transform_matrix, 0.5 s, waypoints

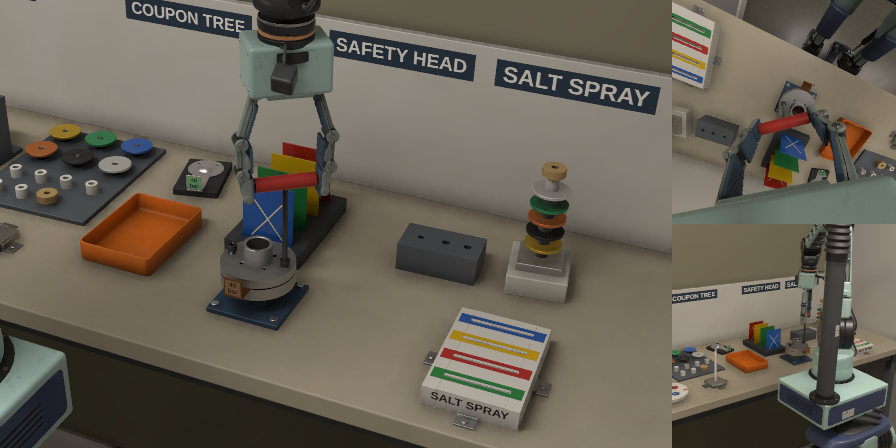R 405 -209 185, 0 0 -100, -62 79 0, 78. Base. Camera -572 -648 775, 80 30 -52, 37 -93 3
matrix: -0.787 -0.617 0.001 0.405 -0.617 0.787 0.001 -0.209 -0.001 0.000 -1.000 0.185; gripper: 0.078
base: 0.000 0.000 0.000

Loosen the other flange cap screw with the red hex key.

matrix: 0.272 -0.962 0.010 0.405 -0.962 -0.272 -0.005 -0.210 0.007 -0.008 -1.000 0.184; gripper: 0.068
